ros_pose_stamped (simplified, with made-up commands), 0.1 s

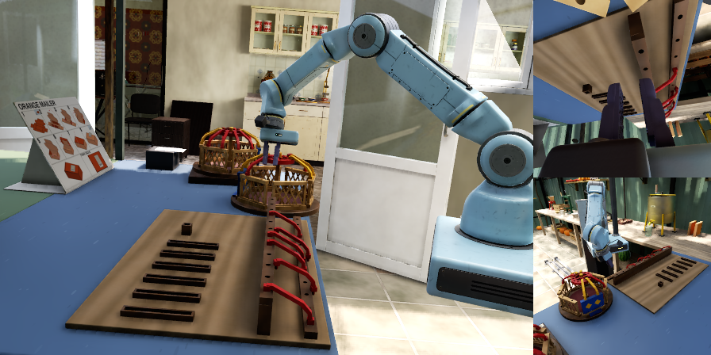R 638 -93 167, -7 35 -93, -97 -24 -1, 17. Base. Camera 188 1093 393, 35 -91 -21, -93 -37 7
pose: {position: {x: 0.6385, y: -0.0930, z: 0.1674}, orientation: {x: -0.775, y: 0.605, z: 0.138, w: 0.116}}
gripper: {position: 0.0168}
base: {forward: 0.0000, left: 0.0000, turn_left: 0.000}

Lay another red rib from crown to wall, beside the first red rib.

pose: {position: {x: 0.6143, y: -0.0595, z: 0.1596}, orientation: {x: -0.855, y: 0.485, z: 0.158, w: 0.093}}
gripper: {position: 0.0198}
base: {forward: -0.0002, left: -0.0001, turn_left: 0.000}
